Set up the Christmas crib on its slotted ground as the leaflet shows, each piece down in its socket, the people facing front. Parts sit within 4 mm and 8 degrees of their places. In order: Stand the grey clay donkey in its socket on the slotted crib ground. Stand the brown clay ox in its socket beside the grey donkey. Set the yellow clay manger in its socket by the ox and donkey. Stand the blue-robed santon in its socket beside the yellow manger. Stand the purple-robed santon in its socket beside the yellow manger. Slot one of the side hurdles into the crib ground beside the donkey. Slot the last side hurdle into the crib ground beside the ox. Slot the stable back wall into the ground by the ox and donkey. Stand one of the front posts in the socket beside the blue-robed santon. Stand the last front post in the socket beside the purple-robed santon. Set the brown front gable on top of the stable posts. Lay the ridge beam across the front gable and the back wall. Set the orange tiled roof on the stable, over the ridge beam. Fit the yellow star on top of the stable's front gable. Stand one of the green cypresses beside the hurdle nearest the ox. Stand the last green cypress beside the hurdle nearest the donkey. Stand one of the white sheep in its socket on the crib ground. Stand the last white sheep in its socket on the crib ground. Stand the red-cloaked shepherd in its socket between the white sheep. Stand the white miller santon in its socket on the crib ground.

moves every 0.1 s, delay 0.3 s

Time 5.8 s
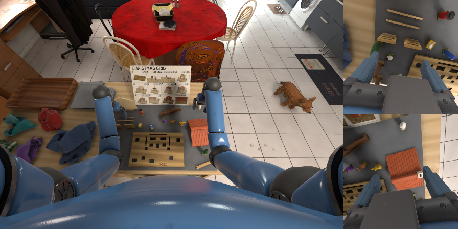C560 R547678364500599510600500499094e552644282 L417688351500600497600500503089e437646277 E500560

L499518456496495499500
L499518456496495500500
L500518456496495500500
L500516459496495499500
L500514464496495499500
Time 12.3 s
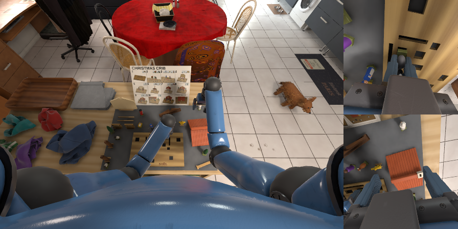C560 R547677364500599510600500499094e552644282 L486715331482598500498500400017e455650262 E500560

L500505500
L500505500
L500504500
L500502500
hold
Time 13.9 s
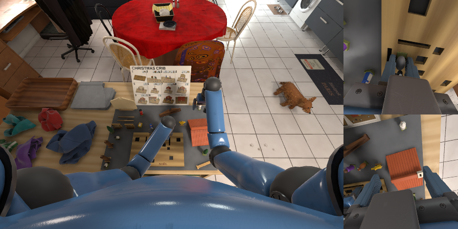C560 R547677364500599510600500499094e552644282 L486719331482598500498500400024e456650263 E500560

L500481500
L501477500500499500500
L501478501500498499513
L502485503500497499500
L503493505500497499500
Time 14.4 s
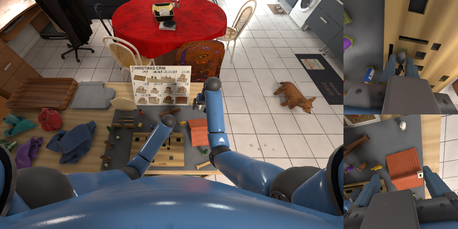C560 R547677364500599510600500499094e552644282 L486714331483598500498500400024e456650262 E500560

L505496510500496499500
L509496517500493498500
L515498526500489496500
L519501534501486494500
L520501537501485494500
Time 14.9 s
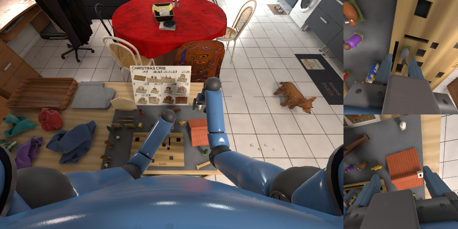C560 R547677364500599511600500499094e552644282 L488708335485599499505500400037e457649265 E500560

L520501537502485495500
L519501534502487495500
L516501529502489495500
L512500522502491496500
L509500516502493498500
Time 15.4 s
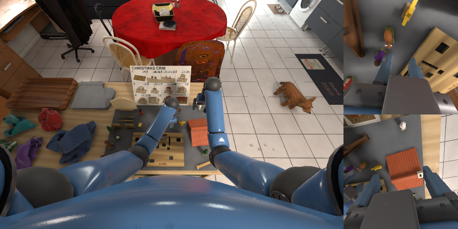C560 R547677364500599510600500499094e552644282 L499708353495600498531500405037e465642282 E500560

L505500508501497499500
hold
hold
hold
hold
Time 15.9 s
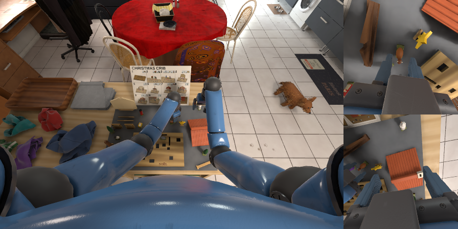C560 R547677364500599510600500499094e552644282 L504709363500600500542500409037e469636292 E500560

L498507501500498500500
L497516501500496499500
L497521500500497499500
L499523500500498500500
L500519500
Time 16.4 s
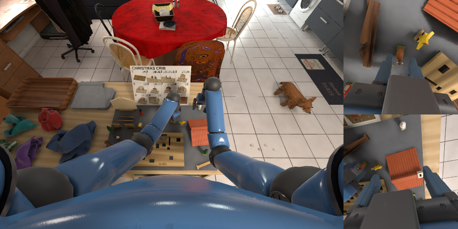C560 R547677364500599510600500499094e552644282 L503711363500600500544500410037e469636293 E500560

L500514500
L500507500
hold
L500500500
L500500499500500500463
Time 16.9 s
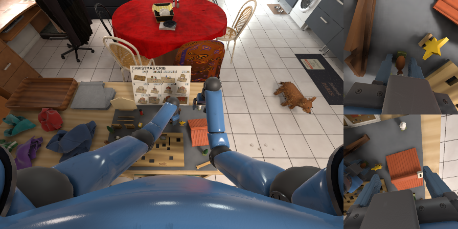C560 R547677364500599510600500499094e552644282 L503722363500600500547500412037e470633296 E500560

hold
hold
L500500500
hold
hold
L500499500
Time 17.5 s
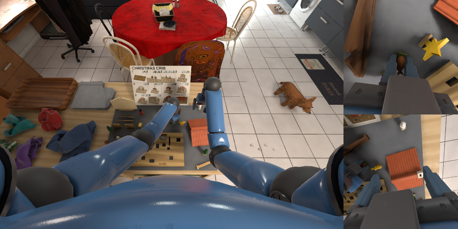C560 R547677364500599510600500499094e552644282 L503722363500600500547500412018e470633296 E500560

L500494500
L500488500
L500483500
L499482499
L499489499
L500496500
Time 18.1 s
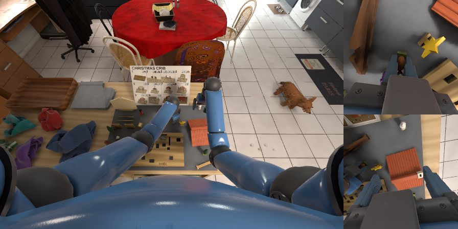C560 R547678364500599510600500499094e552644282 L503719363500600500547500412017e470634295 E500560

hold
hold
L498495498500492500500
L496489495501483500500
L491486491500474500500
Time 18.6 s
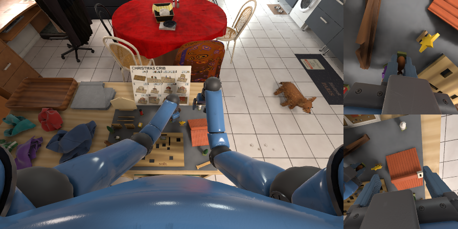C560 R547677364500599510600500499094e552644282 L503714363500600500547500412017e469635293 E500560

L486485487500467500500
L483486484500464500500
L481488482500463500500
L480489482500462500500
L480491482499461500500
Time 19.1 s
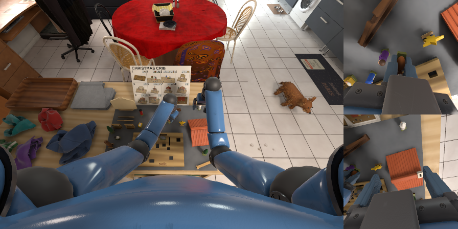C560 R547677364500599510600500499094e552644282 L498708359500600501581500441017e465640287 E500560

L480493481499462500500
L480495480500462500500
L480498480500461500500
L480501481500462500500
L479504481500462500500
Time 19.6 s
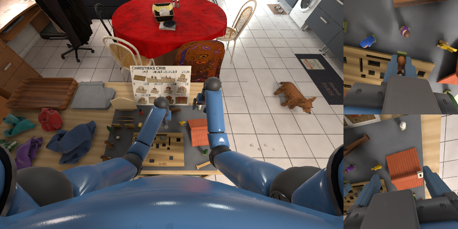C560 R547677364500599510600500499094e552644282 L487702348500600501599500510017e458646275 E500560

L479506481500462500500
L480509482500462500500
L482512483500462500500
L484516485500462500500
L487519488500464500500
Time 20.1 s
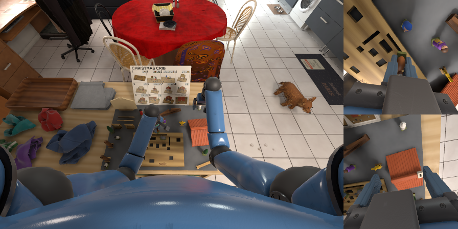C560 R547677364500599510600500499094e552644282 L475704338500600501566499575017e451650263 E500560

L492518492500470500500
L496515496500478500500
L499508499500488500500
L500502500500496500500
hold
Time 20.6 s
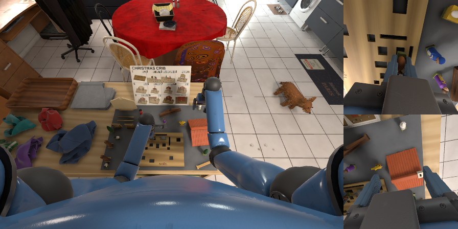C560 R547677364500599510600500499094e552644282 L468713332499600500508500600017e448652254 E500560

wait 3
L500501499
L500502499500500499500
L500502499
L499502500
L500503500
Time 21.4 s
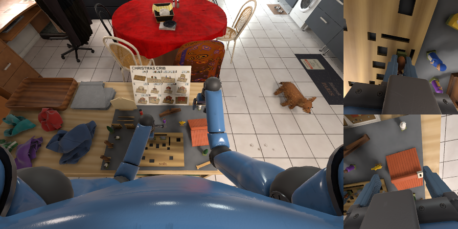C560 R547677364500599510600500499094e552644282 L468715331499600500501500600017e448652254 E500560

L500504500
L500505500
L500505500
L500505500
L500505499
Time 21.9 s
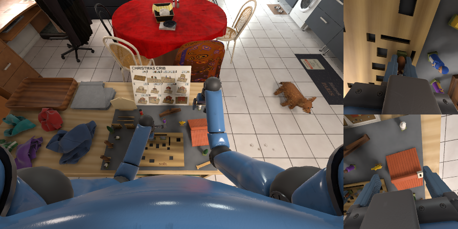C560 R547677364500599510600500499094e552644282 L468717331500600500501500600017e448652254 E500560

hold
hold
L500501500500500500510
L500501500500500500507
hold
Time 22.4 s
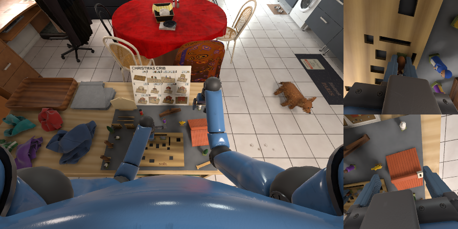C560 R547677364500599510600500499094e552644282 L468719331500600501501499600017e448652254 E500560

hold
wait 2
L500498500
L500489499
L500480499500501500500
L499477501500506500500
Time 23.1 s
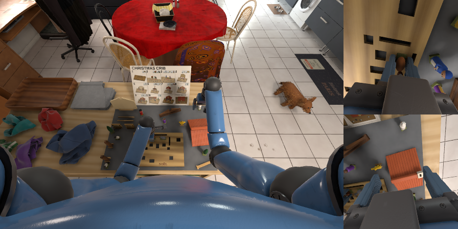C560 R547677364500599510600500499094e552644282 L468719331500600501501499600024e448651254 E500560

L498477503500512500510
L495481506500518500500
L491486510499524500500
L487488514499530501500
L485490516500534501500
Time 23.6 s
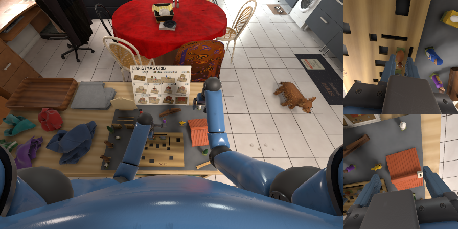C560 R547677364500599511600500499094e552644282 L468710332500600501510499599024e448652254 E500560

L484493517500535500500
L483497518500535500500
L483501519500536500500
L483505518500536500500
L483507518501536501500
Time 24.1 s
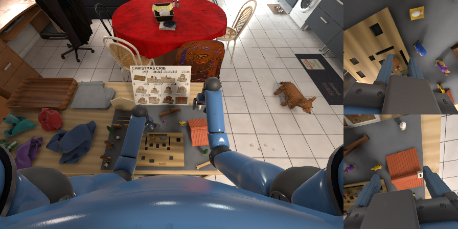C560 R547677364500599510600500499094e552644282 L461704339500600500563500578034e448651260 E500560

L484509517501535501500
L485510516500535500500
L486510516500533500500
L488509513500528501500
L491507509501521501500
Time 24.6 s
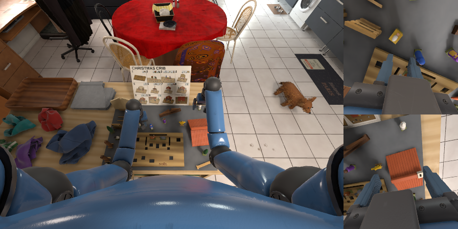C560 R547677364500599510600500499094e552644282 L451707350500600500598500520034e447649270 E500560

L496504505501511500500
hold
hold
L500499499
L500500500499500500500
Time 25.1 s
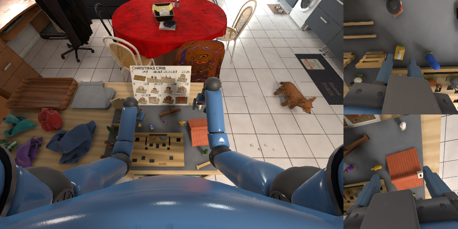C560 R547678364500599510600500499094e552644282 L446711356500600500597500475034e446647276 E500560

L499502501496500501500
L499504502494499502500
L499506501491499502500
L498508500490499503500
L498511499493500502500
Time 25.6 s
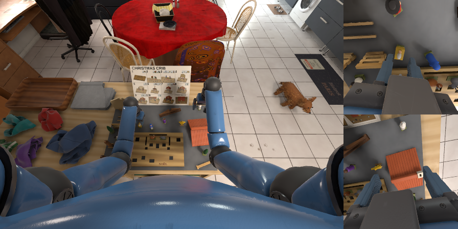C560 R547677364500599511600500499094e552644282 L446712356500600498597500475034e446646278 E500560

L499513497496500501500
L499514496
L500513497499500500500
L500508498
hold
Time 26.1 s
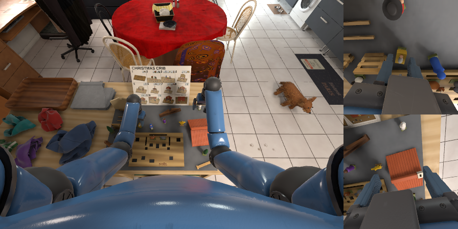C560 R547678364500599510600500499094e552644282 L445717356496599484597500476034e446642287 E500560

hold
L500500500500500500466
hold
hold
hold
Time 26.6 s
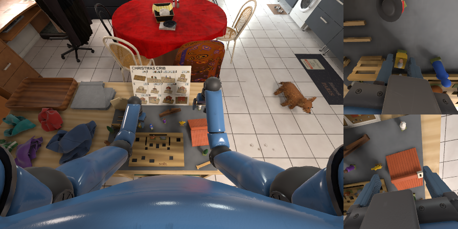C560 R547677364500599510600500499094e552644282 L445721355496598483597500476034e446642288 E500560

hold
hold
L500499499
L500494499
L500488500
L500483500
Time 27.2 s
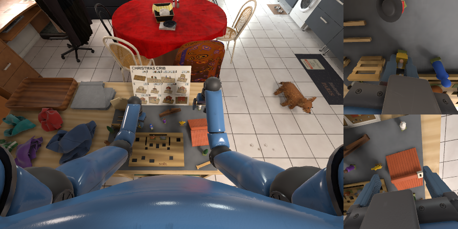C560 R547677364500599510600500499094e552644282 L445721355496598483597500476021e446642288 E500560

L500482500
L500488500
hold
hold
hold
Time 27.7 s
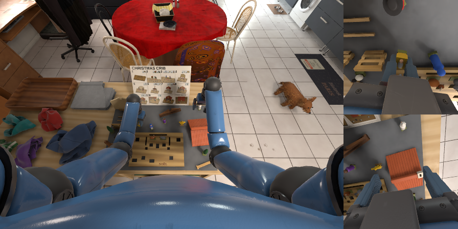C560 R547677364500599510600500499094e552644282 L445714355496598483597500476021e446643286 E500560

L506495493500499500500
L513489484500497500500
L520485476500496500500
L525483472500495500500
L528484468500495500500
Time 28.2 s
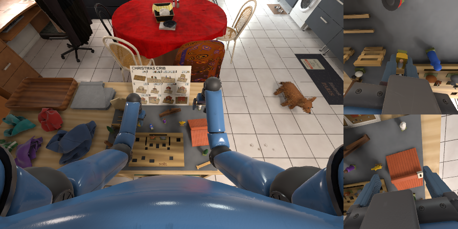C560 R547678364500599510600500499094e552644282 L446713354496598483597500477021e447643285 E500560

L529486466499495500500
L530491466499494500500
L531496466499494500500
L530503466500495499500
L528510468500495499500
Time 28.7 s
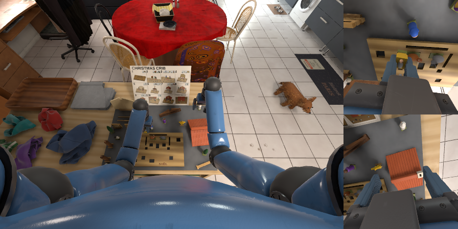C560 R547677364500599510600500499094e552644282 L461704337497599483599501487021e449649269 E500560

L523515474499495500500
L516518481499496500500
L510519489500497499500
L505517495
L501509499
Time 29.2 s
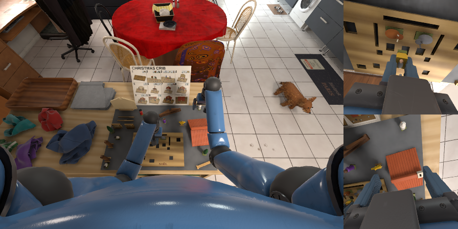C560 R547677364500599511600500499094e552644282 L475708320498598482600501496021e449651256 E500560

hold
hold
hold
hold
L501503499500499500500
L501505499
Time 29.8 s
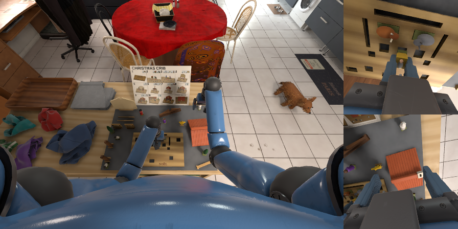C560 R547677364500599510600500499094e552644282 L477714318500598482600500498021e449652254 E500560

L500505499
L500505500
L500505500
L500505500
L500506500
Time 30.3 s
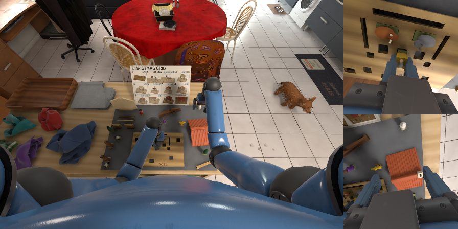C560 R547677364500599510600500499094e552644282 L477716317500598482600500499021e449652253 E500560

L500505500
hold
L500501500
hold
hold
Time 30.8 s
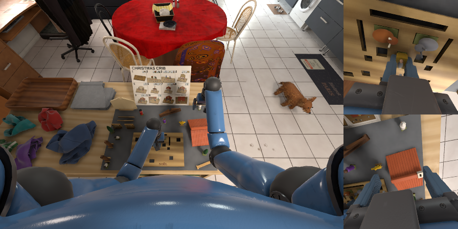C560 R547677364500599510600500499094e552644282 L477718318500598482600500499021e449652254 E500560

L500501500500500500510
L500501500500500500506
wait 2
L500493500
L500482500
L499479501
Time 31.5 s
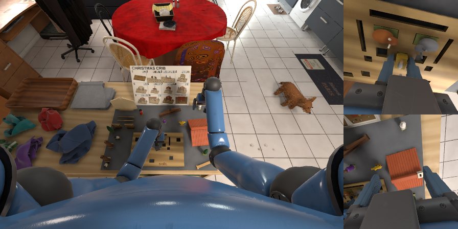C560 R547677364500599510600500499094e552644282 L477719318500598482600500499031e449651254 E500560

L499483503501499500500
L497487510502498500513
L493489518503497500500
L489490530504496500500
L485490542506494501500
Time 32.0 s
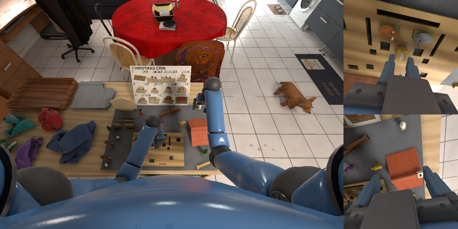C560 R547677364500599511600500499094e552644282 L477711318500599483600500500027e449652254 E500560

L483490548507493501500
L483491547507494501500
L485492541507495501500
L488494531505496501500
L493496519503497500500
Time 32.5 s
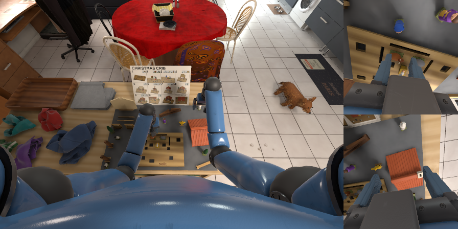C560 R547677364500599510600500499094e552644282 L470705339501600494599500510040e450650264 E500560

hold
hold
L500500499
hold
hold
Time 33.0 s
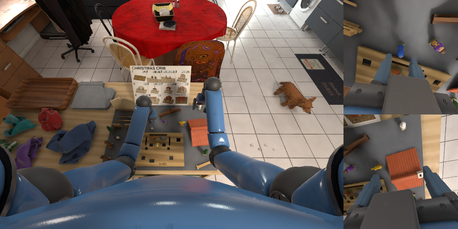C560 R547677364500599510600500499094e552644282 L466703351500600500599500516040e451648273 E500560

L500510501500499501500
L500521501
L500528500
L500530500
L500525500
L500517500
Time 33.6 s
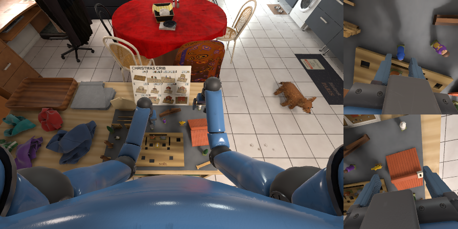C560 R547677364500599510600500499094e552644282 L465706351499600500599501517040e451648273 E500560

L500509500
hold
hold
L500500499501499500460
hold
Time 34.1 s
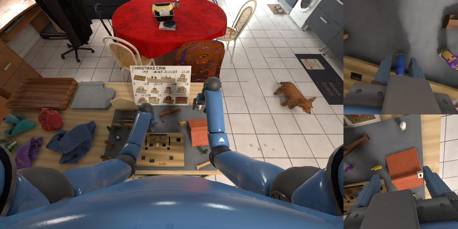C560 R547677364500599510600500499094e552644282 L465720352499600500599501517040e451647274 E500560

L500500500500500500500
L500499500
hold
hold
L500499500
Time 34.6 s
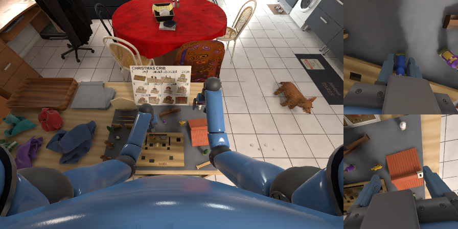C560 R547677364500599510600500499094e552644282 L465720352499600500598501517024e451647274 E500560

L500494500
L500488500
L500483499
L500482500
L500489500
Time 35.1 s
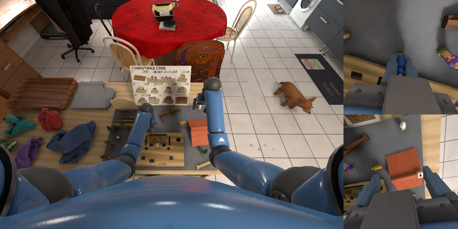C560 R547677364500599510600500499094e552644282 L465718351499600500598500517018e451647274 E500560

L500496500
hold
hold
L501493491500503500500
L501486482500507500500
L502482472500510500500
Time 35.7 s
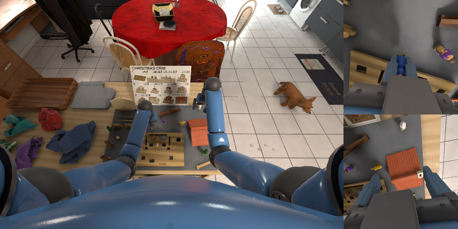C560 R547677364500599510600500499094e552644282 L465712351499600500598501517018e451648273 E500560

L502480465500512500500
L502484462500513500500
L502491463499512500500
L502500467499511500500
L501508471499510500500
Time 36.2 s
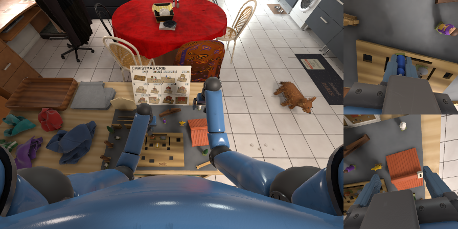C560 R547678364500599510600500499094e552644282 L466704340500600501600500503019e449650262 E500560

L501515478500508500500
L501518484500507500500
L501519490500507500500
L500517495500506500500
L500510498
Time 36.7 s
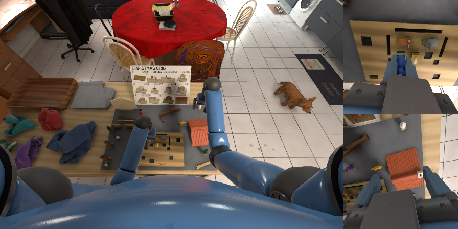C560 R547677364500599510600500499094e552644282 L467706323500600501599501483019e446652246 E500560

hold
hold
hold
hold
L500502500
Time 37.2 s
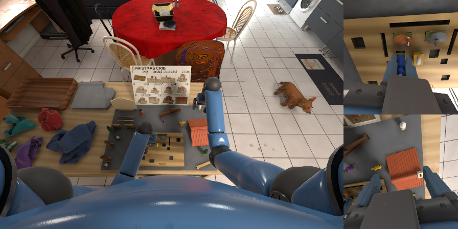C560 R547677364500599510600500499094e552644282 L467713320500600501597501475019e445652243 E500560

L499504500
L499505500
L500506500
L500505500
L500505500
L500505500
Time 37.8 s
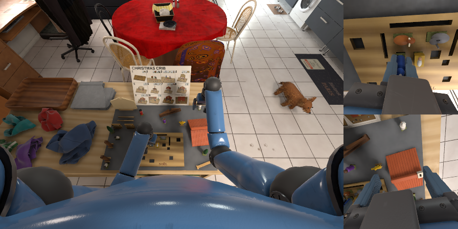C560 R547677364500599510600500499094e552644282 L467715320500600500597501475019e445652243 E500560

L500504500
L500502500
L500501500
hold
hold
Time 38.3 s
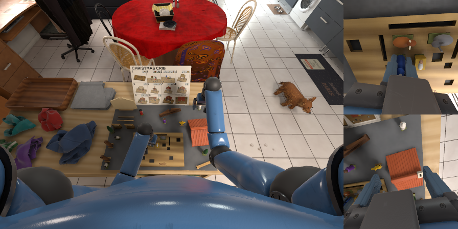C560 R547677364500599511600500499094e552644282 L467717321500600501597501475019e445652244 E500560

L500501500500500500510
L500501500500500500508
hold
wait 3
L500494499
L500483499
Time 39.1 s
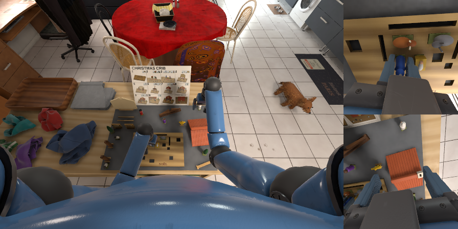C560 R547677364500599510600500499094e552644282 L467718321500600501597501475027e445652244 E500560

L500473500
L501468501
L501473503499501500513
L502485505
L505493511500501500500
